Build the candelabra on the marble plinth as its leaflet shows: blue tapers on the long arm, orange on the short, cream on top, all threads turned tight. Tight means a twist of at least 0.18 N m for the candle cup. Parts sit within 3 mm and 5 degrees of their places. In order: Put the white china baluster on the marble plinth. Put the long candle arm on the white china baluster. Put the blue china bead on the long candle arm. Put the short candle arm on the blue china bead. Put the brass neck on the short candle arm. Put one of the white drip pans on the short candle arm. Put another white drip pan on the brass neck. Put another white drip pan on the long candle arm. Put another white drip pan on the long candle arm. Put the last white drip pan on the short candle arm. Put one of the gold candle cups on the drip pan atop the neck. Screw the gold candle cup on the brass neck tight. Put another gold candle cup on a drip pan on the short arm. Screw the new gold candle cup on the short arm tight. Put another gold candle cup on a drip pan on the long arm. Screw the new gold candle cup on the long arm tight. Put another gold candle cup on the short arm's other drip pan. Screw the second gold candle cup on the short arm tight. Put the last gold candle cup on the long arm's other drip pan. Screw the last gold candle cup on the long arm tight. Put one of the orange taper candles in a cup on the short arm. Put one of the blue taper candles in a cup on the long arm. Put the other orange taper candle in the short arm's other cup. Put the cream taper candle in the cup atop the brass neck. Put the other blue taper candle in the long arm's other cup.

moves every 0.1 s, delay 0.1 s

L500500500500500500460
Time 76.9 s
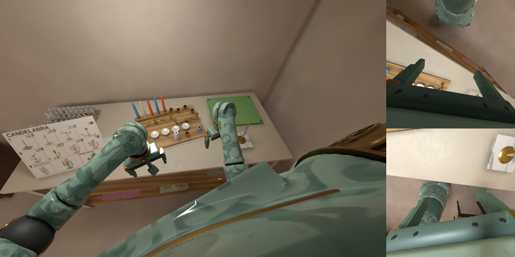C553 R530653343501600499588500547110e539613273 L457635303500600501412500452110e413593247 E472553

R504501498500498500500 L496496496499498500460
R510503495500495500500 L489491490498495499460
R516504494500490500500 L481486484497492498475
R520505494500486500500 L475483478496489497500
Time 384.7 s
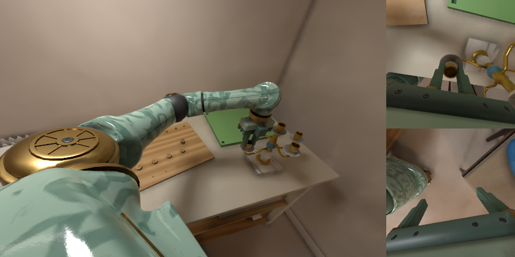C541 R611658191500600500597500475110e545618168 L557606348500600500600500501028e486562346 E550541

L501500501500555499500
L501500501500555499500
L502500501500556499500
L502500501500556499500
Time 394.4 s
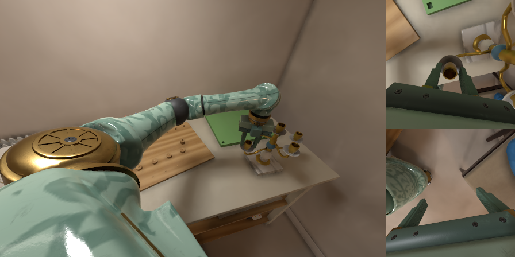C541 R611658191500600499597500475110e545618168 L557607348500600500599500486038e485564345 E550541

L499499500500444501500
L499499500500444500500
L499499500500445500500
L500500499500445500500
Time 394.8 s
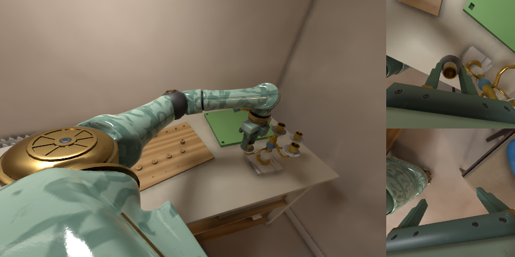C541 R611658191500600499597500475110e545618168 L557607348500600500577499564038e484559347 E550541

L500499499500445501500
L500499500500445501500
L499500500500444500500
L499500500500444500500e499494502
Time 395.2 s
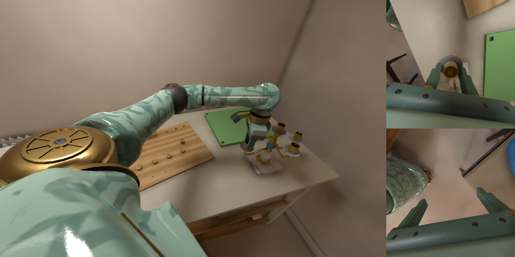C541 R611658191500600499597500475110e544618168 L557607348500600500504500600038e485555348 E550541

L500499500500445500500
L500499500500445500500
L500499500500444500500
L499499499500444500500
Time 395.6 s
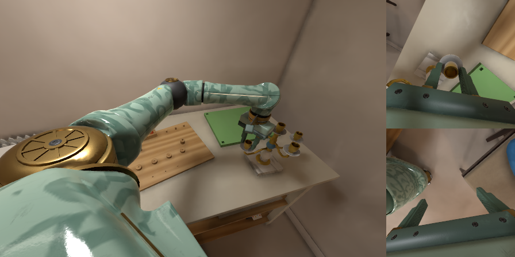C541 R611658191500600499597500475110e545618168 L557607348500600500421500562038e484550348 E550541

L500499500500445500500
L500499500500445500500
L500500499500457500500
L500499499500479500500
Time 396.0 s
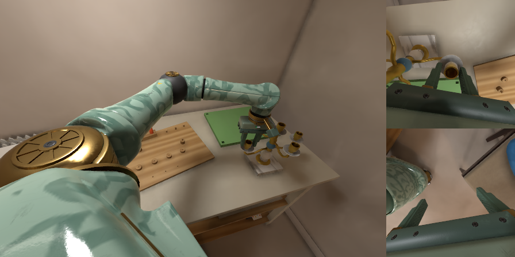C541 R611658191500600499597500475110e545618168 L557607348500600500400500490038e485546349 E550541

hold
hold
hold
L499500500500500500479
hold
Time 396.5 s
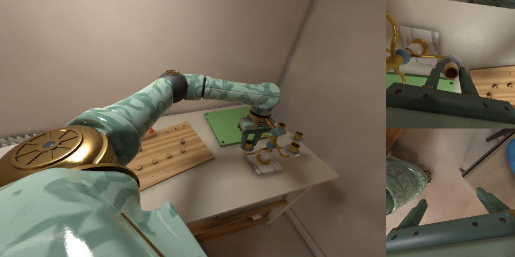C541 R611658191500600499597500475110e545618168 L557607348500600500401500485037e485545349 E550541

hold
hold
L501499500500513500500
L501499500500535500500
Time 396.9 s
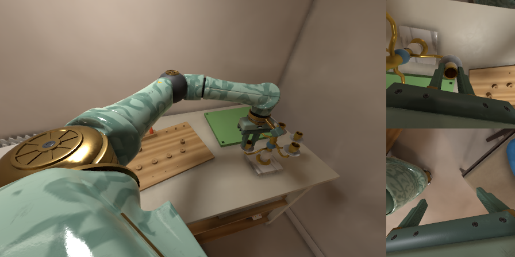C541 R611658191500600499597500475110e545618168 L557607348500600500400500493028e485546349 E550541

L501500500500550499500
L501500500500555499500
L501500500500556499500
L501500500499556499500
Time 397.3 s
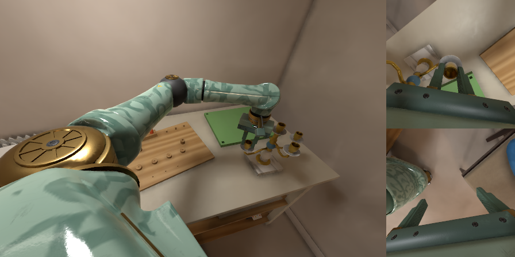C541 R611658191500600499597500475110e545618168 L557607348500600500424500565028e484550348 E550541

L501500500499556499500
L501500500499556499500
L501500500499556499500
L501500500499556499500
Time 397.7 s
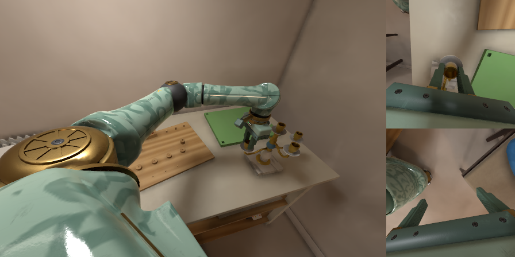C541 R611658191500600500597500475110e545618168 L557607348500600500497500600028e484554348 E550541

L501500500499556499500
L501500500499556500500
L501500500499556500500
L501500500499556500500
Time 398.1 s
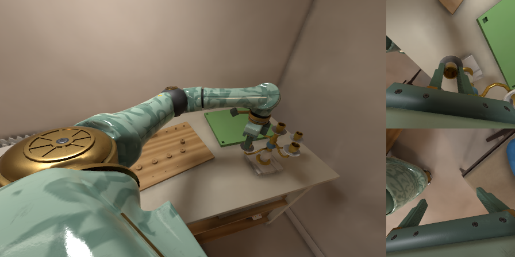C541 R611658191500600500597500475110e545618168 L557607348500600501572500569028e485558347 E550541

L501500500499556500500e501515495
L501500500499556500500
L501500500499556500500
L501500500499556500500
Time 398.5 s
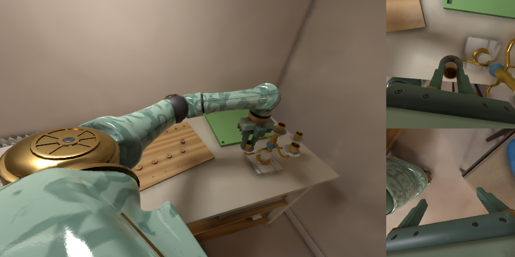C541 R611658191500600499597500475110e545618168 L557607348500600501600500493028e485563345 E550541

L501500500499556500500
L501500500499556500500
L501500500499556499500
L501500500499557499500
